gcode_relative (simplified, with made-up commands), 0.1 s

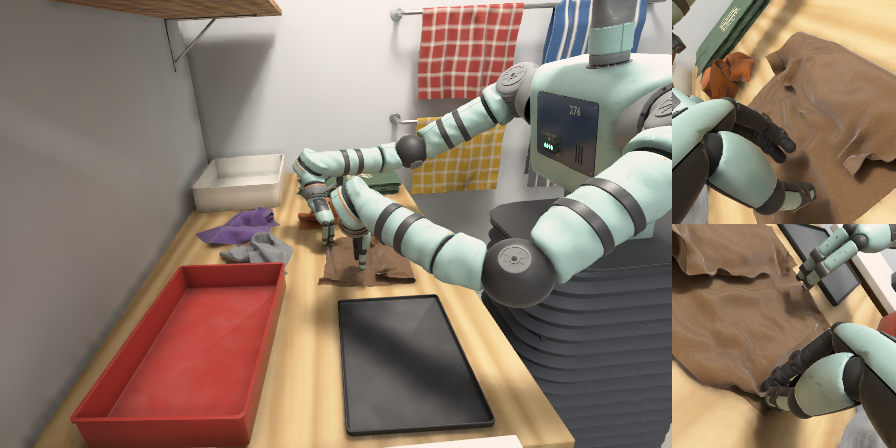R 574 -161 794, 1 0 -100, -19 98 0, 0, tips 11 36 104, 19 42 106, 3 36 104. L 504 -17 821, -1 0 -100, 5 100 0, 30, tips 13 -18 105, 18 -61 105, 4 -61 106. Base. Camera 585 715 1258, -4 -90 -43, -100 6 -5

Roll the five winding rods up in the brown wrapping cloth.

T2 G91 G1 X6.7 Y1.3 Z1.2 A0.0 B0.0 C-0.4 S21.5
